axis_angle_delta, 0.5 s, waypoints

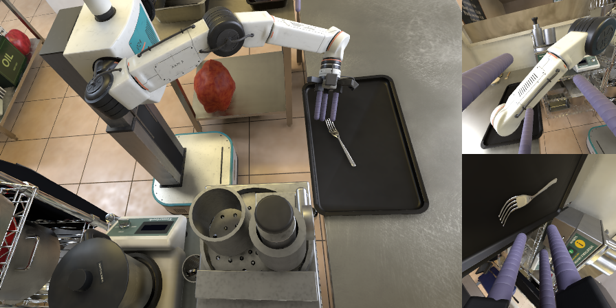R 700 -195 78, -18 -84 -52, 87 -38 31, 43. L 601 76 359, -7 -100 -7, -100 6 3, 116. Camera 567 -784 940, -18 47 -86, 98 3 -19

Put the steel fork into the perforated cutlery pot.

right position: 2.7 2.4 -2.1; rotation: 0.12 -0.27 0.96 26.4
left position: 0.0 0.0 0.0; rotation: 0.83 -0.49 0.27 0.1
